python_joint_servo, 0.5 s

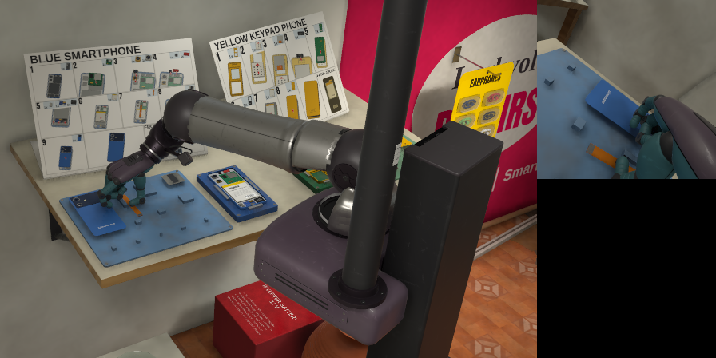R joints -9 95 -55 52 116 87 -128, 667 22 4, 6 22 -97, 26 94 23, 27, tips 16 18 106, 16 76 107, 6 44 74, -10 40 66, -22 39 60. Torso joints 857. Base. Camera -525 971 1042, 53 -66 -53, -75 -66 7
arm.servo_j([-0.162, 1.655, -0.958, 0.914, 2.017, 1.520, -2.231])
arm.gripper.move(0.027)
arm.move_thumb(0.016, 0.018, 0.106)
arm.move_index(0.016, 0.076, 0.107)
arm.move_middle(0.006, 0.044, 0.074)
arm.move_ring(-0.010, 0.040, 0.066)
arm.move_little(-0.022, 0.039, 0.060)
torso.move(0.857)
base.move(0.000, 0.000, 0.000)

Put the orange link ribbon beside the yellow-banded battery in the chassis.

arm.servo_j([-0.222, 1.611, -1.017, 1.027, 1.950, 1.507, -2.238])
arm.gripper.move(0.028)
arm.move_thumb(0.017, 0.017, 0.106)
arm.move_middle(0.006, 0.044, 0.075)
arm.move_little(-0.021, 0.039, 0.060)
